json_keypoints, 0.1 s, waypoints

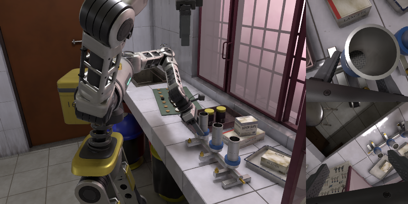R 303 -157 1396, 0 0 -100, 0 100 0, 110. L 407 176 916, 55 -8 -83, -15 -99 0, 61. Base. Camera 267 -850 1506, -7 91 -40, 100 6 -4
{"right": {"points": [303.1, -157.3, 1515.9, 303.1, -222.3, 1395.9, 303.2, -92.3, 1395.9]}, "left": {"points": [340.3, 185.6, 1015.7, 400.9, 135.8, 916.3, 412.7, 216.0, 916.4]}, "base": [0.0, 0.0, 0.000]}

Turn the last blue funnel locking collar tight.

{"right": {"points": [302.9, -158.0, 1515.9, 302.9, -223.0, 1395.9, 302.9, -93.0, 1395.9]}, "left": {"points": [346.0, 148.3, 1015.6, 424.2, 131.2, 916.2, 393.9, 212.8, 916.4]}, "base": [-0.1, 0.0, 0.000]}
